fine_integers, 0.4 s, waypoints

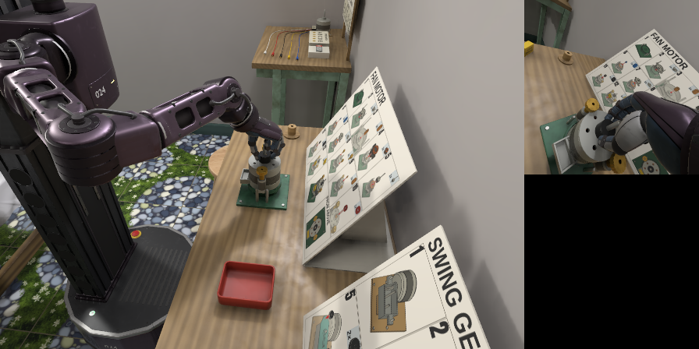R 530 -85 117, 0 1 -100, 87 50 1, 21, tips 13 21 104, 20 56 105, 5 55 105, -8 35 48, -18 34 44. Base. Camera 603 -724 578, -10 77 -63, 99 13 0
53021,-8515,11697,-15757,-27131,-157,2142,1311,2136,10442,1987,5617,10503,469,5457,10512,-844,3483,4802,-1815,3428,4370,0,0,0

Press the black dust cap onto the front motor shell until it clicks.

52959,-8527,10725,-15733,-27104,-93,596,1501,4337,9738,1883,4676,10258,470,4503,10160,-845,3578,4712,-1810,3521,4299,13,3,3
